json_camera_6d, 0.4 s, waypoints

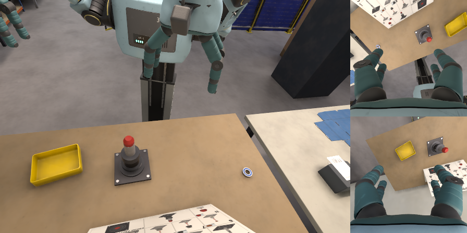R -369 -165 342, -11 67 73, 99 12 4, 101, tips 19 -58 132, 19 59 132, -19 59 132, -19 -59 132. L 13 -80 321, -11 67 73, -96 -25 10, 101, tips 19 58 131, 19 -59 132, -19 -59 132, -19 59 131. Base. Camera 1544, 11 -68 -73
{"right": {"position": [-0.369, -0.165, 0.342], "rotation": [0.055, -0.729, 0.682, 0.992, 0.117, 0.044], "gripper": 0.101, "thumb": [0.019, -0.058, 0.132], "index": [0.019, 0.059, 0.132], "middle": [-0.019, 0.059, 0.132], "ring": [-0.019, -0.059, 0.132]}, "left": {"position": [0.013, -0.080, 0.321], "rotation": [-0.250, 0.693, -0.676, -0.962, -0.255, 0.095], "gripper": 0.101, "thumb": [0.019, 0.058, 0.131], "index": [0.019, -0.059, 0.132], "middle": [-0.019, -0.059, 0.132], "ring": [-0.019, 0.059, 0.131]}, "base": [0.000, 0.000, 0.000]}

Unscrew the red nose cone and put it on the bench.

{"right": {"position": [-0.365, -0.115, 0.433], "rotation": [-0.368, -0.709, 0.602, 0.924, -0.207, 0.322], "gripper": 0.069, "thumb": [0.019, -0.041, 0.131], "index": [0.019, 0.042, 0.131], "middle": [-0.019, 0.042, 0.131], "ring": [-0.019, -0.042, 0.131]}, "left": {"position": [-0.045, -0.038, 0.403], "rotation": [-0.882, 0.273, -0.383, -0.458, -0.685, 0.567], "gripper": 0.068, "thumb": [0.019, 0.041, 0.131], "index": [0.019, -0.042, 0.131], "middle": [-0.019, -0.042, 0.131], "ring": [-0.019, 0.042, 0.131]}, "base": [0.000, 0.000, 0.000]}
